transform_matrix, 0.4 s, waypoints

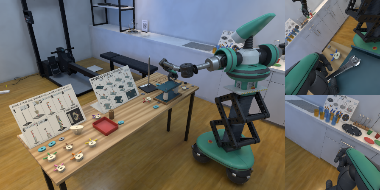R 546 -363 169, 27 22 -94, 64 -77 1, 34, tips 16 13 110, 15 80 110, 6 44 74, -10 40 66, -21 39 60. L 390 459 117, 0 0 -100, -10 99 0, 9, tips 18 -30 106, 18 -65 108, 7 -43 74, -10 -40 66, -21 -39 60. Base. Camera -1167 1261 940, 83 -27 -49, -30 -95 1
right matrix: 0.721 0.638 0.269 0.546 0.600 -0.770 0.217 -0.363 0.346 0.006 -0.938 0.169; gripper: 0.034; thumb: 0.016 0.013 0.110; index: 0.015 0.080 0.110; middle: 0.006 0.044 0.074; ring: -0.010 0.040 0.066; little: -0.021 0.039 0.060
left matrix: -0.995 -0.102 -0.004 0.390 -0.102 0.995 -0.003 0.459 0.005 -0.003 -1.000 0.117; gripper: 0.009; thumb: 0.018 -0.030 0.106; index: 0.018 -0.065 0.108; middle: 0.007 -0.043 0.074; ring: -0.010 -0.040 0.066; little: -0.021 -0.039 0.060
base: 0.000 0.000 0.000

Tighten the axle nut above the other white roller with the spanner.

right matrix: 0.721 0.638 0.269 0.546 0.600 -0.770 0.217 -0.363 0.346 0.005 -0.938 0.169; middle: 0.006 0.044 0.075; ring: -0.010 0.040 0.065; little: -0.021 0.039 0.059
left matrix: -0.992 -0.128 -0.004 0.383 -0.128 0.992 -0.002 0.460 0.004 -0.002 -1.000 0.116; gripper: 0.010; thumb: 0.017 -0.029 0.107; index: 0.017 -0.065 0.108; middle: 0.007 -0.043 0.075
